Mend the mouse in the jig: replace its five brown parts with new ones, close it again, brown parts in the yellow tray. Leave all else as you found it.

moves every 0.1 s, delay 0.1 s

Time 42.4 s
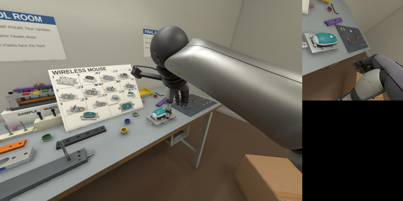C525 R517545328500600500554500584081t513490603i518589604m503590605r489590602e546531252 E533525

hold
R500499500
R500496500e500497500
R500492500e500493500
R499488500e500488500
R499485499e500484500
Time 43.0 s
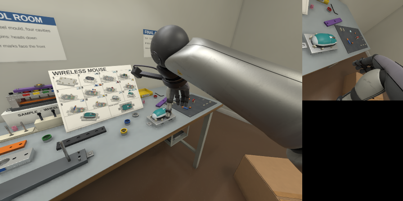C525 R517545328500600500554500584081t513490603i518589604m503590605r489590602e546531252 E533525

R499481499e500481500
R500477500e500478500
R500473500e499475500
R499470500e498474500
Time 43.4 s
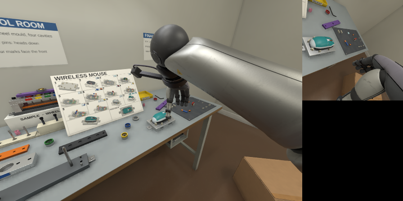C525 R517545328500600500554500584081t513490603i518589604m503590605r489590602e546532252 E533525

R499468500e497473500
R499470500e498473500
R500473500e500473500
R500474500e500474500
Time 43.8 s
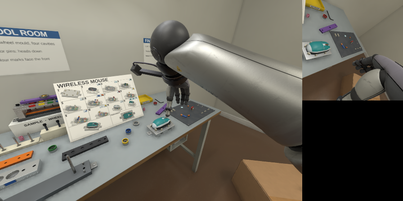C525 R517544328500600500554500584081t513490603i518589604m503590605r489590602e545532252 E533525

R500473500e500474500
R499473500e500474500
R499473499e500474500
R499475499e501474500
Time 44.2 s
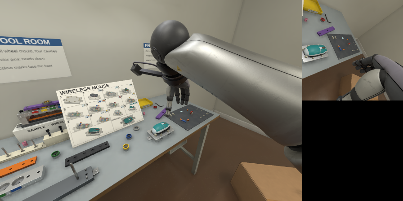C525 R517544328500600500554500584081t513490603i518589604m503590605r489590602e545532252 E533525

R500474500e500474500
R500475500e501474500
R500473500e500474500
R499474500e500474500
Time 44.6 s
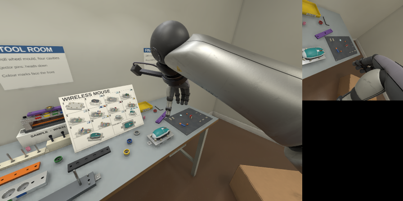C525 R517544328500600500554500584081t513490603i518589604m503590605r489590602e545532252 E533525

R500474500e500474500
R499473500e500474500
R500473499e500474500
R499474499e500474500
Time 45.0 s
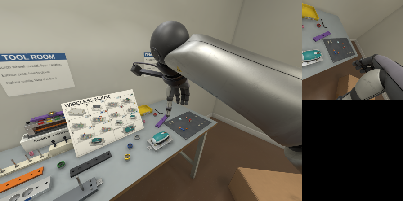C525 R517544328500600500554500584081t513490603i518589604m503590605r489590602e545532252 E533525

R500475500e501475500
R500474500e500474500
R500474500e500474500
R499474500e500474500
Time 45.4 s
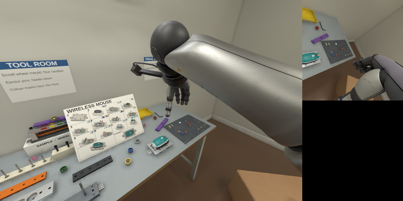C525 R517544328500600500554500584081t513490603i518589604m503590605r489590602e545532252 E533525

R499473500e500474500
R499473500e500474500
R500474500e500474500
R500474499e500474500
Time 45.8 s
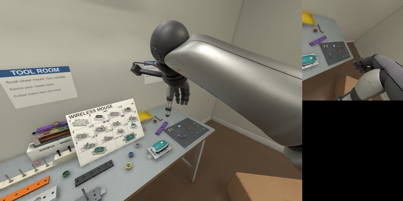C525 R517544328500600500554500584081t513490603i518589604m503590605r489590602e545531252 E533525

R500475499e501474500
R499474499e501474500
R499473500e500474500
R499473500e500474500
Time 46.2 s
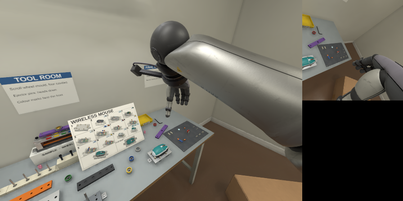C525 R517544328500600500554500584081t513490603i518589604m503590605r489590602e545531252 E533525

R500473500e499474500
R500475500e500474500
R500474500e500474500
R499474500e500474500
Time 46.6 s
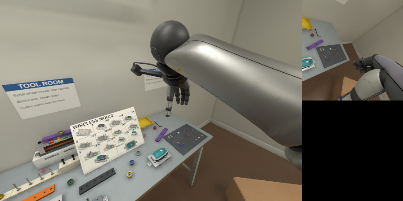C525 R517544328500600500554500584081t513490603i518589604m503590605r489590602e545532252 E533525

R499474500e500474500
R499474499e500474500
R499475499e501474500
R500476499e502474500
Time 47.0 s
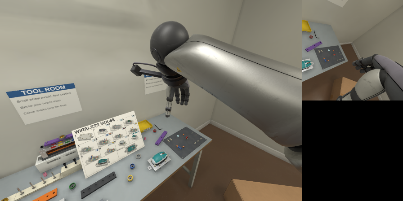C525 R517544328500600500554500584081t513490603i518589604m503590605r489590602e545532252 E533525

R500480500e504475500
R500484500e503480500
R500489500e502486500
R500492500e500493500
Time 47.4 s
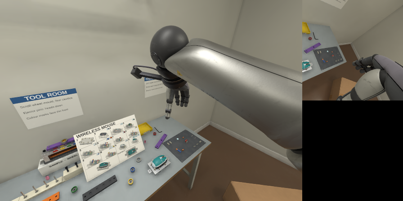C525 R517546328500600500554500584081t513490603i518589604m503590605r489590602e546531252 E533525

hold
hold
hold
R501506497
R504516494500501500500
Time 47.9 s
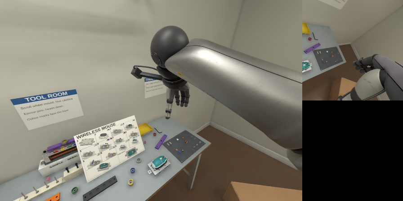C525 R517545328500600500554500584081t513490603i518589604m503590605r489590602e546531252 E533525

R509532489500502500500
R514545484500503500500
R517556481500504500500
R519561479500504500500
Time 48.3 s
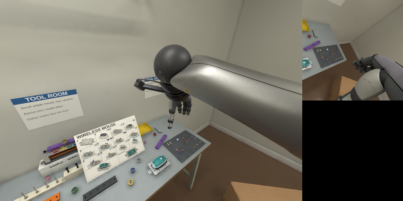C525 R519555325500600500556500583081t513490603i518589604m503590605r489590602e554531250 E533525

R519563479500504500500
R518563478499504500500
R518563478499504500500
R518563478499504500500
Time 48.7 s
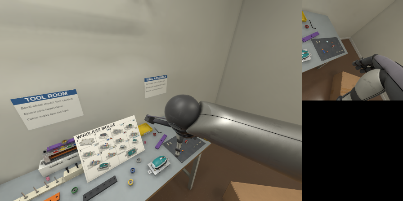C525 R526577318500600501560500580081t513490603i518589604m503590605r489590602e567534246 E533525

R518563479500504500500
R518564479500504500500
R518563479500504500500
R518563479500504500500
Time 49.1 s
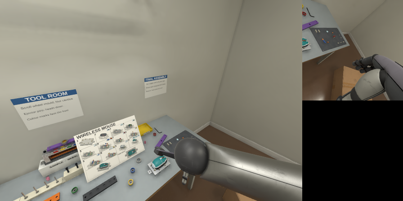C525 R533599311500600500564500577081t513490603i518589604m503590605r489590602e575539244 E533525

R519563479500504500500
R519563479500505500500
R518563478499505500500
R518563479500504500500e512527513
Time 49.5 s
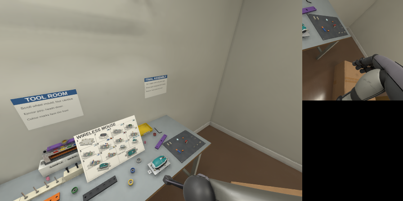C525 R540622303500600500568500574081t513490603i518589604m503590605r489590602e580545246 E533525

R518563479500504500500e512532515
R518563479500504500500e512536515
R517560480500504500500e510537514
R515555482500503499500e508536513
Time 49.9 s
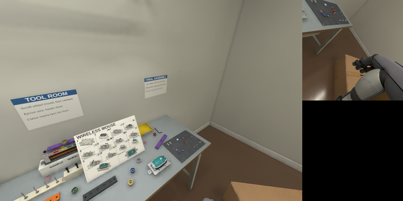C525 R547644296500600500571500570081t513490603i518589604m503590605r489590602e584556251 E533525

R511543487500503499500
R507531491
R503517496
hold
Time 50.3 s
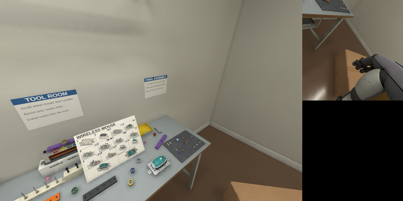C525 R551661291500600500574500567081t513490603i518589604m503590605r489590602e586567255 E533525

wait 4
R498499500
R498498500
hold
hold
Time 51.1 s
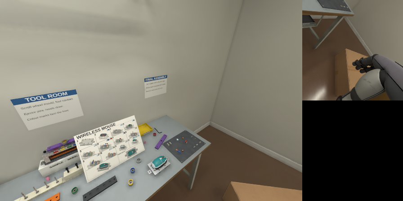C525 R551663291500600500574500567081t513490603i518589604m503590605r489590602e586568255 E533525

hold
hold
B503498506
B509495517
B517492530
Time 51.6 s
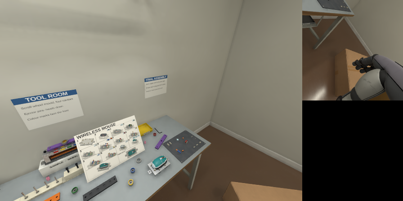C525 R552663291501600500574499567081t513490603i518589604m503590605r489590602e586568256 E533525

B523489541
B529486551
B534484560
B538482568
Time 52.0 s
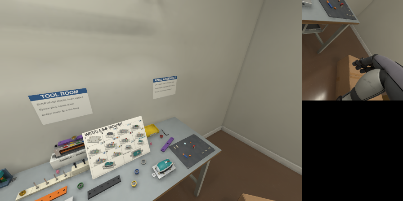C525 R551663291501600500574499567081t513490603i518589604m503590605r489590602e586568256 E533525

B541481574
B543481577
B545481579
B544481578
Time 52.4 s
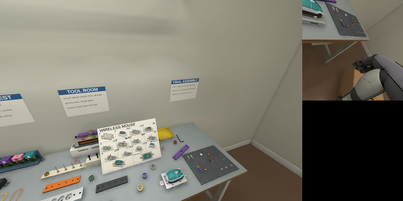C525 R551663291500600500574500567081t513490603i518589604m503590605r489590602e585568256 E533525

B542481576
B540482571
B536483565
B531485556
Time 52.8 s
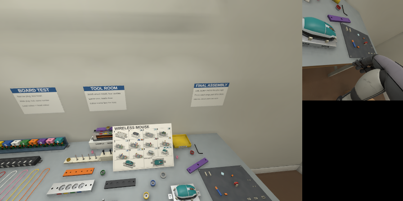C525 R551663291500600500574500567081t513490603i518589604m503590605r489590602e585568255 E533525

B526488547
B520490536
B513493524
B506497512
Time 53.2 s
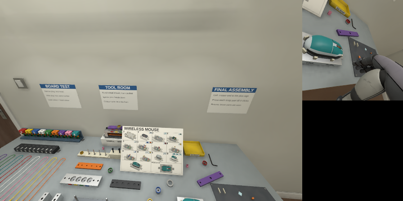C525 R551663290500600500574500567081t513490603i518589604m503590605r489590602e585568255 E533525

B503497507
B502493513
B505485525
B508478538
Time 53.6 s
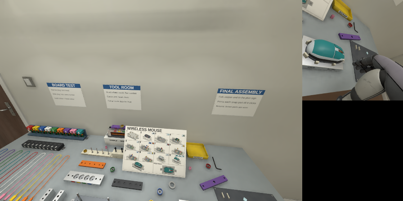C525 R552663290501600500574499567081t513490603i518589604m503590605r489590602e587568255 E533525

B512472549
B514467558
B516463566
B517459572
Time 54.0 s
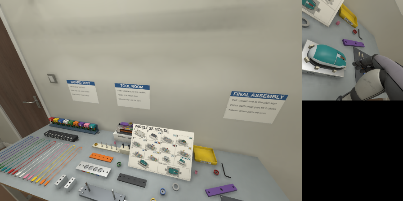C525 R551663291501600500574499567081t513490603i518589604m503590605r489590602e586568255 E533525

B519457577
B519456579
B519456579
B519457577
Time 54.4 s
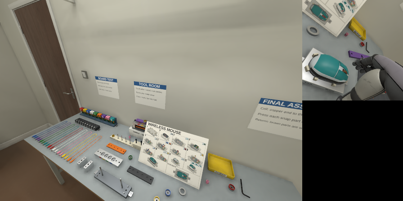C525 R551663291500600500574500567081t513490603i518589604m503590605r489590602e586568256 E533525

B518459573
B517463568
B514467560
B512471551
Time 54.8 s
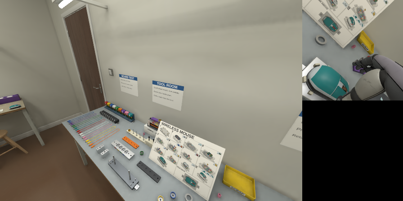C525 R551663291500600500574500567081t513490603i518589604m503590605r489590602e585568256 E533525

B509477541
B506484529
B503491517
hold
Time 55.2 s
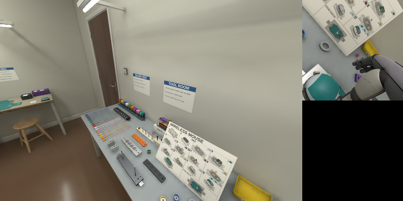C525 R551663291500600500574500567081t513490603i518589604m503590605r489590602e585568256 E533525

hold
hold
hold
hold
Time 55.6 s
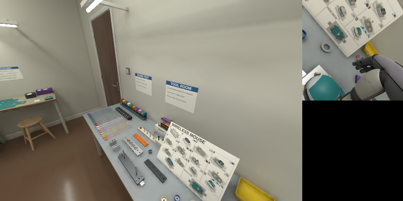C525 R551663291500600500574500567081t513490603i518589604m503590605r489590602e586568255 E533525

E495504
E476518
E445540
E410566
